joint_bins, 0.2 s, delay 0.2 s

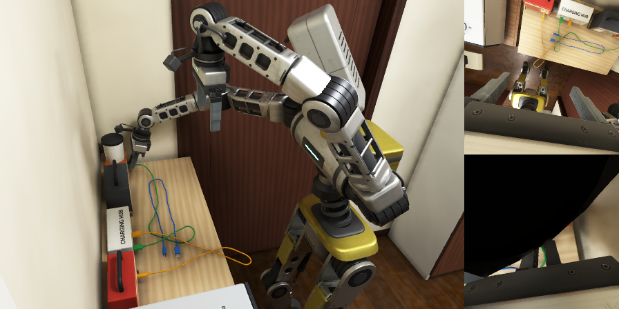R joints 80 54 -103 47 103 -51 -9, 577 -513 900, 35 -1 -94, -2 -100 0, 13. L joints 148 -6 -121 46 154 -109 47, 403 -14 1369, 0 0 -100, 0 -100 0, 110. Torso joints 467. Base. Camera 598 716 1777, -28 -77 -57, -95 30 5

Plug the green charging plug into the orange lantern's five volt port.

128 128 128 129 128 129 128 60 128 128 128 128 128 128 128 255 128 128 128 128
